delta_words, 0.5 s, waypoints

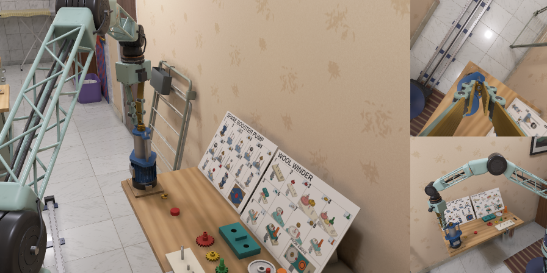R -280 621 1606, 0 100 -1, 64 0 77, 17. Base. Camera 913, 0 40 92, 100 0 0

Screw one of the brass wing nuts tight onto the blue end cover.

R left 1 cw 45 open 28 B500500500
